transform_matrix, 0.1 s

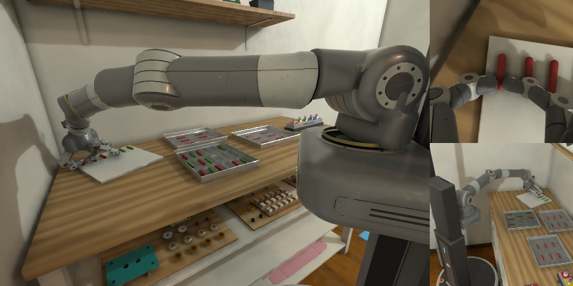R 948 -12 18, 48 -19 -86, -21 -97 10, 6, tips 0 -18 158, 30 125 157, 0 12 160, -30 124 157. Base. Camera 177 454 332, 37 -87 -32, -92 -38 -3
matrix: 0.852 -0.209 0.480 0.948 -0.132 -0.973 -0.189 -0.012 0.507 0.098 -0.856 0.018; gripper: 0.006; thumb: 0.000 -0.018 0.158; index: 0.030 0.125 0.157; middle: 0.000 0.012 0.160; ring: -0.030 0.124 0.157
base: 0.000 0.000 0.000

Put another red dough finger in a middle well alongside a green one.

matrix: 0.852 -0.211 0.478 0.947 -0.132 -0.972 -0.193 -0.014 0.506 0.101 -0.857 0.021; gripper: 0.000; thumb: 0.000 -0.015 0.158; index: 0.030 0.124 0.157; middle: 0.000 0.008 0.159; ring: -0.030 0.124 0.158
base: 0.000 0.000 -0.001
